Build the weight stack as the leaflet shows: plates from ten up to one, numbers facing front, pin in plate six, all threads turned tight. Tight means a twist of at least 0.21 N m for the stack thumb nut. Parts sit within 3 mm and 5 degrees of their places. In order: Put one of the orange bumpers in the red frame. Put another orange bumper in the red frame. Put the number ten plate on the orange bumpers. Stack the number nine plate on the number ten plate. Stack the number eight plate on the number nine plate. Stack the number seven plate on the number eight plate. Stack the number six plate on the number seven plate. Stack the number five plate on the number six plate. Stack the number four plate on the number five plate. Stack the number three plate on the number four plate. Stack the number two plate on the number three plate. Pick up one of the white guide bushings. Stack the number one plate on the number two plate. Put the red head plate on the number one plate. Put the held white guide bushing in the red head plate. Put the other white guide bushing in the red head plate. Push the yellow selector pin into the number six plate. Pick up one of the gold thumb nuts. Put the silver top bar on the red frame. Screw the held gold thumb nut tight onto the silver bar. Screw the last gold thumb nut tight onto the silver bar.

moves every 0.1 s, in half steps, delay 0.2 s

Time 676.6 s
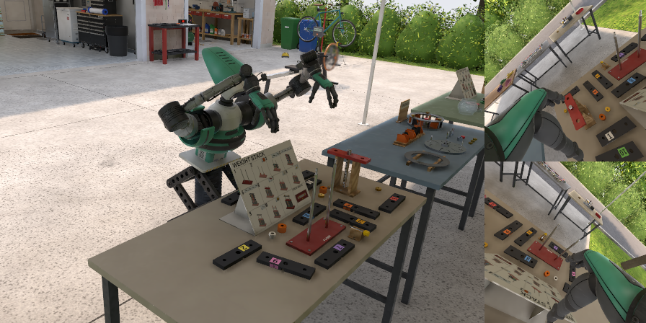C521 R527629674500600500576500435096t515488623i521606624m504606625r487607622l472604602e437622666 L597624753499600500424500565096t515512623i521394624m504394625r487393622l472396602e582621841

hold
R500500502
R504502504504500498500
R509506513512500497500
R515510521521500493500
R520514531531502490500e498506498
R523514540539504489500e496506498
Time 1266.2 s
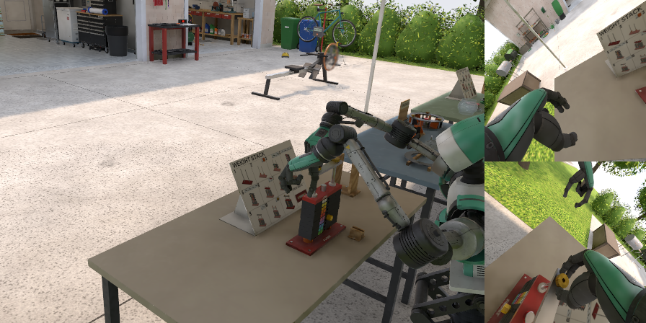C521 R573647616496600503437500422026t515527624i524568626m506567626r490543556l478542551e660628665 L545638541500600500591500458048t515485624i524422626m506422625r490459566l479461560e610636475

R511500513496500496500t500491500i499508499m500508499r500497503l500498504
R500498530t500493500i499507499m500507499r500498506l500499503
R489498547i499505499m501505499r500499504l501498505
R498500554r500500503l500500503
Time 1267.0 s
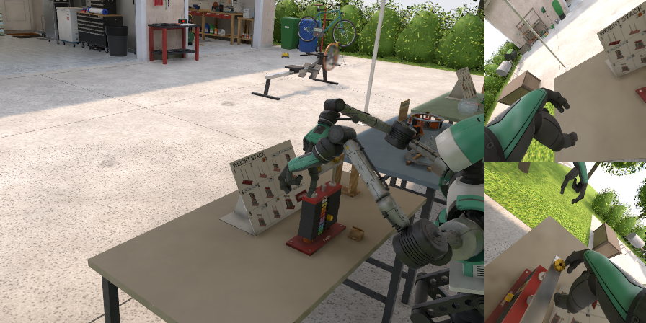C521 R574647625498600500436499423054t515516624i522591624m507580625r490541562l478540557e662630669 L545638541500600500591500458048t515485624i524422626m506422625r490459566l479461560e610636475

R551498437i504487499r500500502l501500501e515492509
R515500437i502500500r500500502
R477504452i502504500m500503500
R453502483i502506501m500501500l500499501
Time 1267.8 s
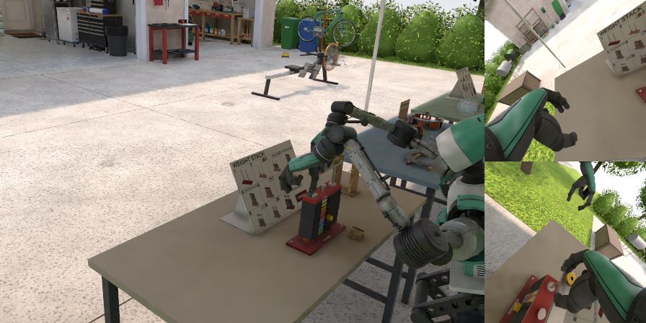C521 R578646616499600500437499422048t515516624i524577625m508581626r490541566l479539559e662629668 L546638541500600500591500458048t515485624i524422626m506422625r490459566l479461560e610636475

R518500551i497492500m500498500
R548500529i498486499e539502541
R564500503i500481499m500501500e545496539
R567496467i502482499m500501500
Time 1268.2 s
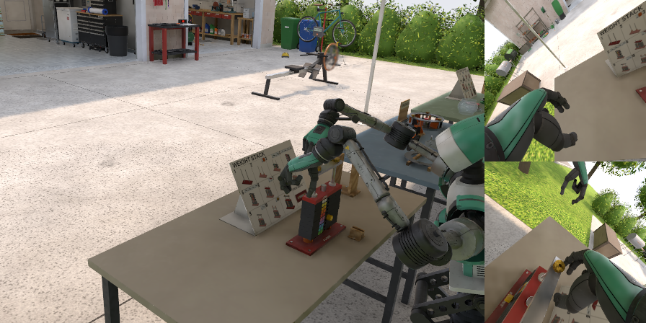C521 R573647625499600500437499423053t515516624i523591625m506577625r490541566l479539560e662631668 L545638541500600500591500458048t515485624i524422626m506422625r490459566l479461560e610636475

R552496440i503489499
R514498439i502501500
R477504454i502506501
R451502482
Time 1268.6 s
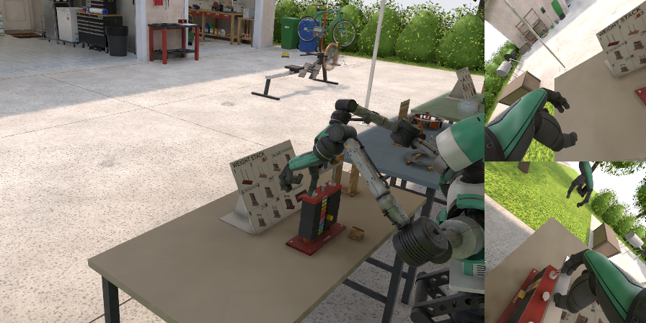C521 R585646622498600500436499423042t515516624i522571624m506575625r490541566l479539560e669630674 L546637542500600500591500458048t515485624i524422626m506422625r490459566l479461560e609636475

R443500510
R449498540
R464500558
R494500558m499496499e507500511
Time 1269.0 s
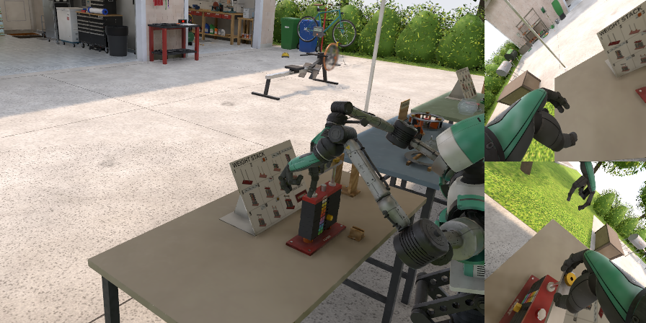C521 R577647616499600500437499422047t515516624i524577625m508581626r490541566l479539560e662629668 L546638541500600500591500458048t515485624i524422626m506422625r490459566l479461560e610636475

R520500552i498492500e526502530
R548500527i499487500e539498539
R564500501i500482499
R565496464i503483499
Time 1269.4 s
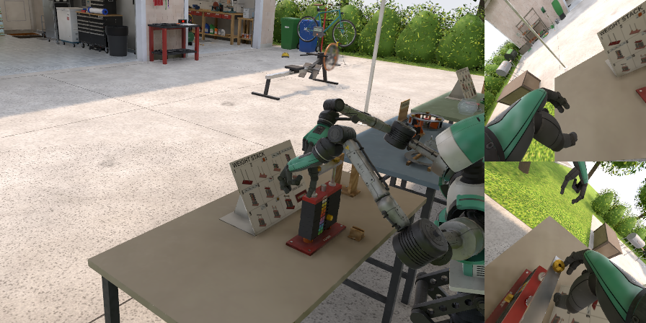C521 R573647625499600500436499423052t515516624i522590625m506577625r490541566l479539560e662630668 L545638541500600500591500458048t515485624i524422626m506422625r490459566l479461560e610636475

R552494442i504490499
R514498441i502501501m501502501
R479504454i501505501m502504502
R453504483i500507501m501501501
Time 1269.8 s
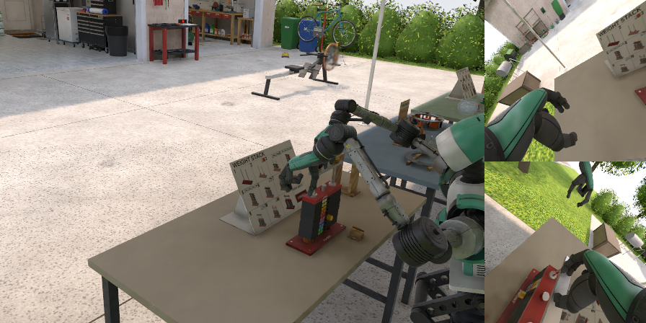C521 R584646622498600500436499423041t515516624i523571625m505574624r490541566l479539560e669630674 L546637542500600500591500458048t515485624i524422626m506422625r490459566l479461560e609636475

R443502512i500504500m500501500
R449498538
R464498556
R492498558m499496499e507500511
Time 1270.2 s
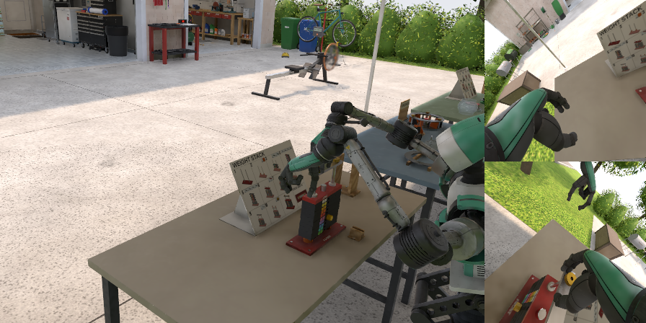C521 R577647616499600500437499422047t515516624i524577626m508581626r490541566l479539560e662630668 L546638541500600500591500458048t515485624i524422626m506422625r490459566l479461560e610636475

R520500552i498492500e526498526
R548500529i498487500
R566498501i500482499
R565496466i503483499
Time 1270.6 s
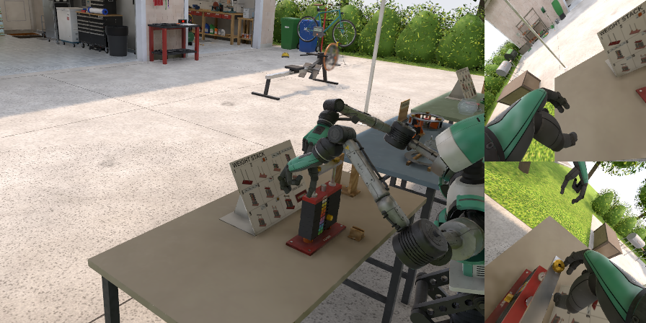C521 R573647625499600500436499423052t515516624i523590625m506577625r490541566l479539560e662630668 L545638541500600500591500458048t515485624i524422626m506422625r490459566l479461560e610636475

R550496439i504488498m501501500
R512498441i502501500
R479502454i501506501m501503501
R453502485e466492466
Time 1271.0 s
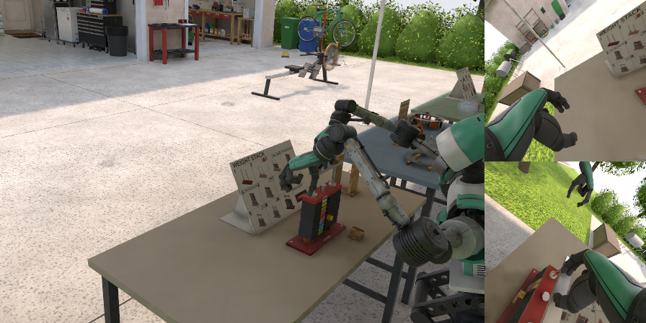C521 R584646622498600500436499423042t515516624i523571624m506575624r490541566l479539560e668630674 L546637542500600500591500458048t515485624i524422626m506422625r490459566l479461560e609636475

R445500510e468494466
R449500538e474500474
R462502553m498496499e485506487
R481500543m499496499e495500492
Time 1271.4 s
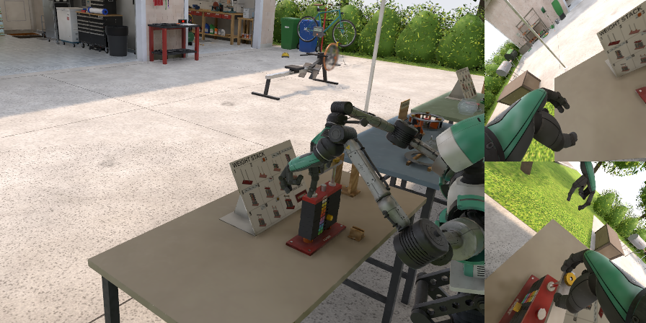C521 R576647617499600500437499422048t515516624i524577625m507581626r490541566l479539560e661629667 L546638541500600500591500458048t515485624i524422626m506422625r490459566l479461560e610636475

R494500526
Ri499490499
R504498504i499490499
R504498502i500489499
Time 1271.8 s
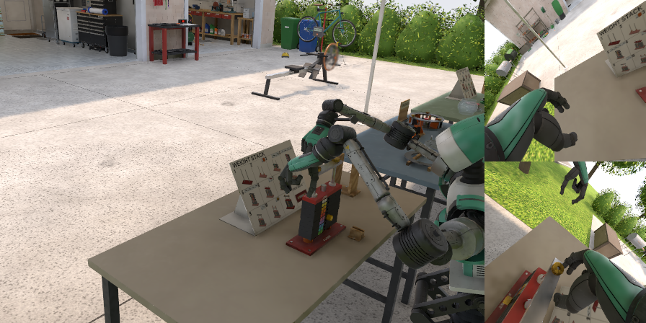C521 R572647623499600500437499422049t515516624i524584626m506577625r490541566l479539560e660629666 L545638541500600500591500458048t515485624i524422626m506422625r490459566l479461560e610636475

Ri500489499
Ri500489499
R508498505i500489499
R509498509
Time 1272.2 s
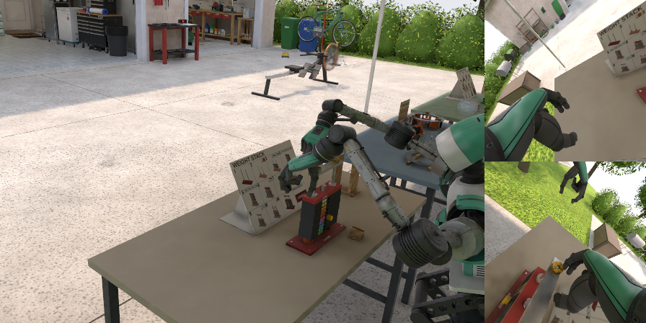C521 R571647623499600500436499423047t515516624i523580625m506577625r490541566l479539560e660629666 L545638541500600500591500458048t515485624i524422626m506422625r490459566l479461560e610636475

R511498511i501490499
R513498511
R515498509
R518498505i502497500
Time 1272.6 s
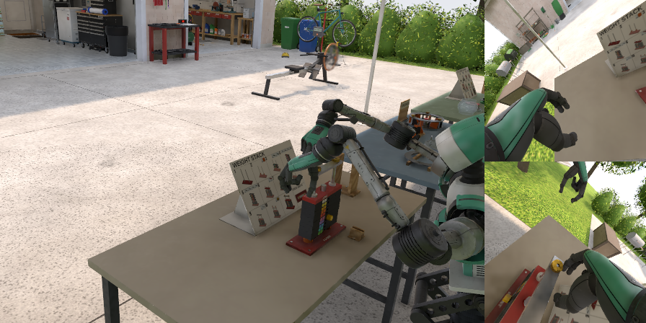C521 R572647625499600500436499423044t515516624i522574625m506577625r490541566l479539560e661630667 L545638541500600500591500458048t515485624i524422626m506422625r490459566l479461560e610636475

R518498503i502499500
R518498501i502502501
R518498501i502504501
R516498497i501506501
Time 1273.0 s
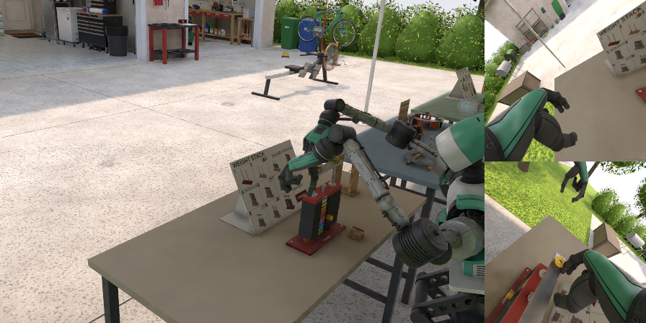C521 R574647626499600500436499423042t515516624i523570624m506577625r490541566l479539560e662630669 L545638541500600500591500458048t515485624i524422626m506422625r490459566l479461560e609636475

R514498495i501507501
R515498493i501507500
R515500493i501508500
R515500493i502509500
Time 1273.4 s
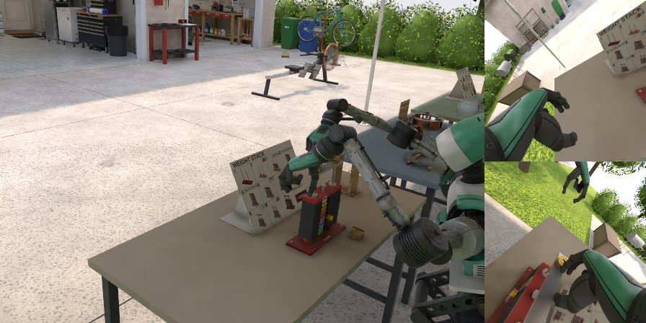C521 R577647627499600500436499423043t515516624i523572625m506577625r490541566l479539560e665630671 L546638541500600500591500458048t515485624i524422626m506422625r490459566l479461560e610636475

R513500491i502509501
R511500489i502509501
R509500489
R509500487i501508501m501502501
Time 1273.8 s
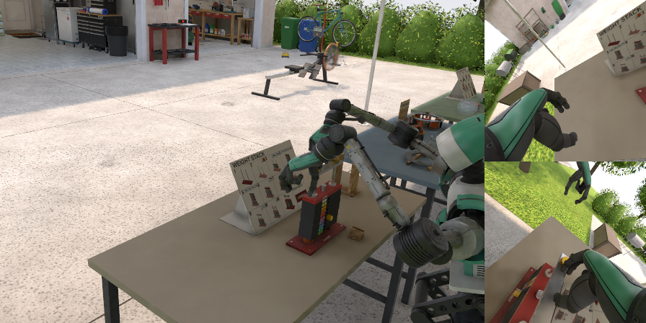C521 R579647626499600500437499423044t515516624i524575625m506577625r490541566l479539560e666631672 L546638541500600500591500458048t515485624i524422626m506422625r490459566l479461560e610636475

R511500485m501503501
R511500485i500507500m501505501
R507500482m501507502
R505500482i499501500m502509502
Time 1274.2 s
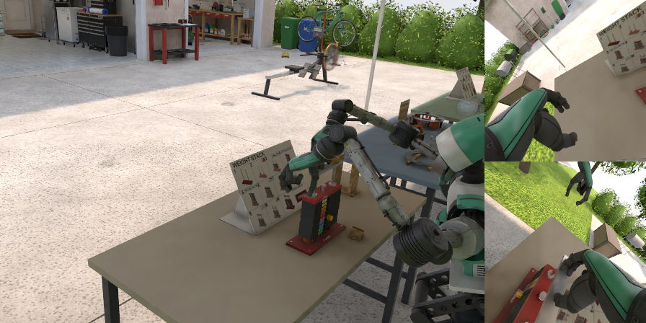C521 R581647624498600500436499423045t515516624i525580626m506572624r490541566l479539560e667631673 L546638542500600500591500458048t515485624i524422626m506422625r490459566l479461560e610636475

R505502482i499496499m502510502
R503504482i499494500m502512503
R503504482m501514503
R499504484m501515503
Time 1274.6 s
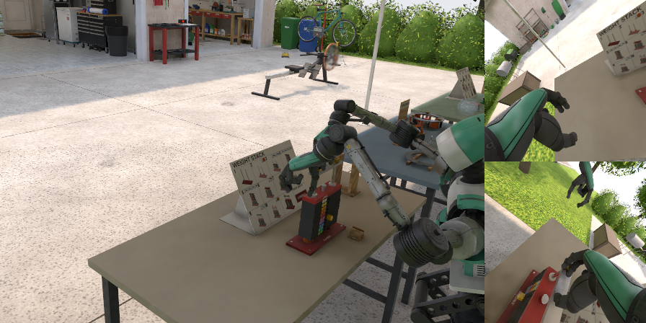C521 R582647622498600500436499423045t515516624i524582626m506571624r490541566l479539560e667630673 L546638541500600500591500458048t515485624i524422626m506422625r490459566l479461560e610636475

R495504486i500499500m501516503
R491504485m500517503
R489506485m500518503
R487506489m499518502
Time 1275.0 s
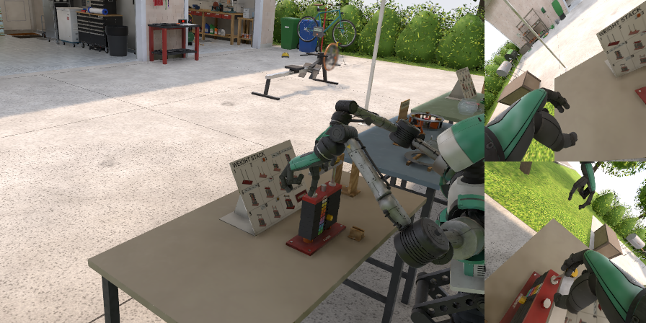C521 R583646619498600500437499423043t515516624i524578626m507572624r490541566l479539560e667630673 L546637541500600500591500458048t515485624i524422626m506422625r490459566l479461560e610636475

R482506495m498513501
R484502497
R490500497m498499500
R492498495m499492499
